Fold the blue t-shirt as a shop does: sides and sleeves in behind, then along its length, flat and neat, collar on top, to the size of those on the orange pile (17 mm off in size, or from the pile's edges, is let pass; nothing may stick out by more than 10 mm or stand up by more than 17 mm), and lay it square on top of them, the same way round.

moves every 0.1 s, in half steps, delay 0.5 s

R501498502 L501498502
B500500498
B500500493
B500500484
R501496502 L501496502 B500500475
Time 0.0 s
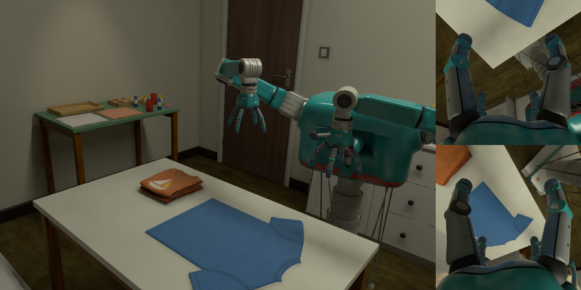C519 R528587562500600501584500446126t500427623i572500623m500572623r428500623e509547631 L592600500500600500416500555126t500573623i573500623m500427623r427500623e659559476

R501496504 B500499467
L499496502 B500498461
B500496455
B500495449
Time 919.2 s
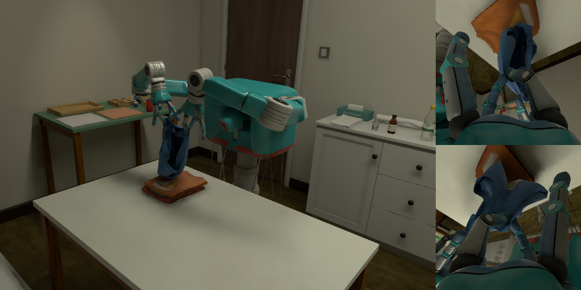C519 R448594596524594475565503576001t500495622i583500619m500509620r425500622e408571671 L471594570476594525451510413000t500504623i576500621m500491621r415500618e546566526

R518488503 L518488503
R522490504 L522490504
R524492505 L524492505
R522494502 L522494504
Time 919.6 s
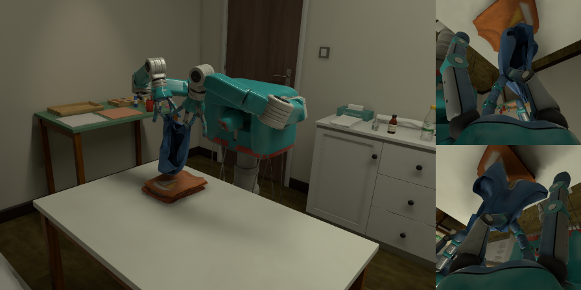C519 R449590596524594475566503575001t500495622i583500619m500509620r425500622e409569670 L473590570476594524451510413000t500504623i576500621m500491621r415500618e547564526

R520494502 L520496503
R516496502 L516496502
R512496503 L512496501
L506496502
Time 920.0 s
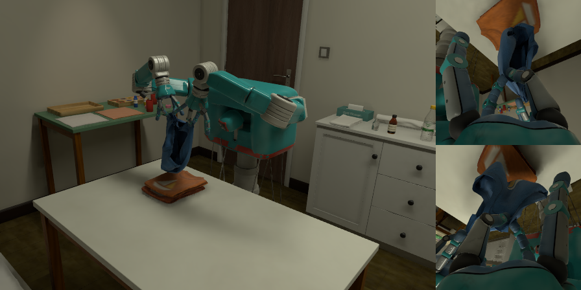C519 R453588597524594475565503576001t500495622i583500619m500509620r425500622e409568669 L476588570476594524451510413000t500504623i576500621m500491621r415500618e549563526

hold
hold
hold
hold
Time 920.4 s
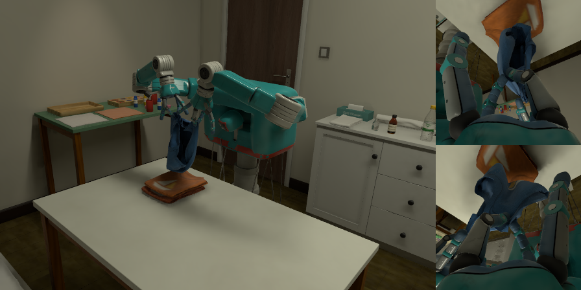C519 R457588597524594475565503576001t500495622i583500619m500509620r425500622e410567667 L480588571476594524451510413000t500504623i576500621m500491621r415500618e552563524

hold
B500500503
B500500513
B500500528
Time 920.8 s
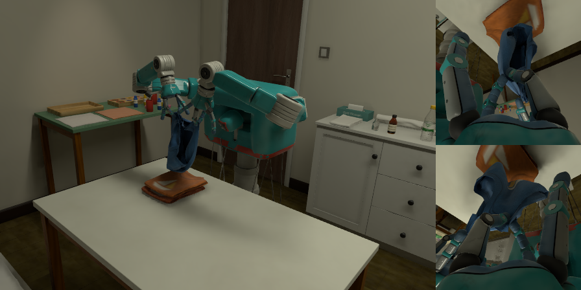C519 R458588597524594475565503576001t500495622i583500619m500509620r425500622e410567667 L481588571476594524451510413000t500504623i576500621m500491621r415500618e553563524

R504498499 L506496502 B500501542
B500502552
L502498499 B500504560
B500505567
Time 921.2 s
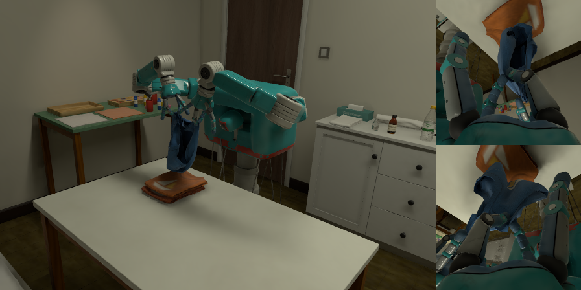C519 R457588597524594475565503576001t500495622i583500619m500509620r425500622e410567667 L481588571476594524451510413000t500504623i576500621m500491621r415500618e553563524

R502496501 B500508569
B500511571
B500514569
L500498500 B500516568
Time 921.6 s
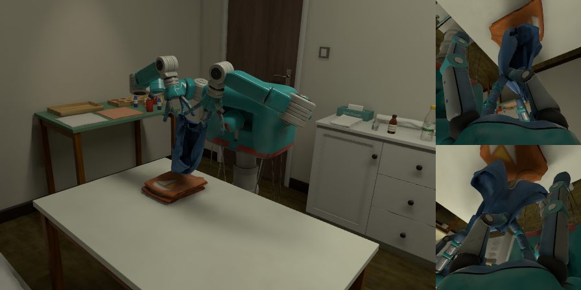C519 R464588589527594478557503582001t500495622i583500619m500509620r425500622e409567653 L490588566474594522461510408000t500504623i576500621m500491621r415500618e567563527

R502498501 B501519563
B502521555
B503523544
B504525533
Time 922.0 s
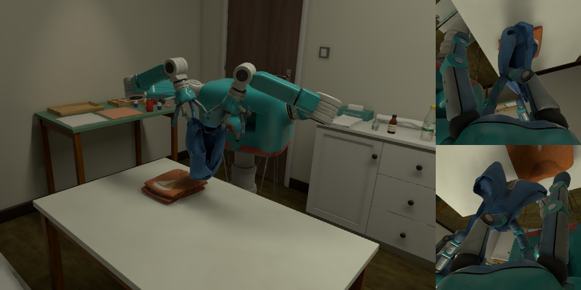C519 R477588576531594484538503592001t500495622i583500619m500509620r425500622e410567627 L508588558470594516481510402000t500504623i576500621m500491621r415500618e591563537

B504527518
R498496501 B503528504
hold
R500496506 L498496506
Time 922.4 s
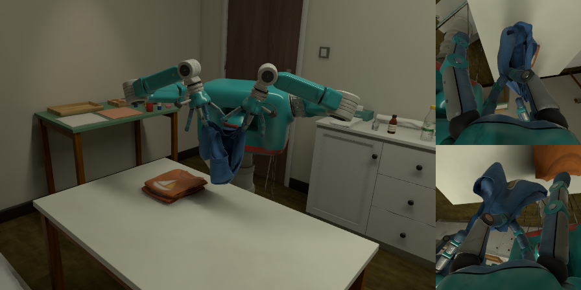C519 R491588567533594490521503598001t500495622i583500619m500509620r425500622e416567604 L524588556467594510499510401000t500504623i576500621m500491621r415500618e611563551

hold
hold
hold
hold
